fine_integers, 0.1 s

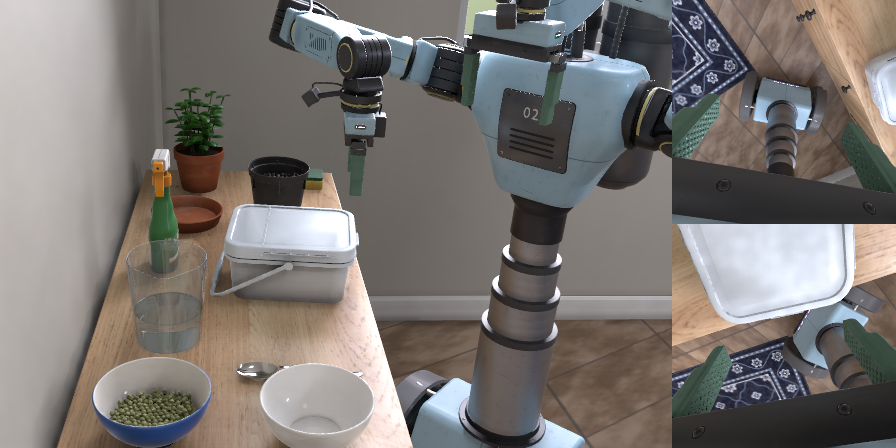R 382 -192 212, 0 0 -100, -77 -63 0, 102. L 422 86 406, 0 0 -100, 0 -100 0, 110. Camera 1393 537 678, -73 -55 -41, -62 78 6
38222,-19246,21161,28365,-13433,-55,10206,42169,8603,40581,31414,37,0,11000

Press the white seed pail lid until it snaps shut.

done
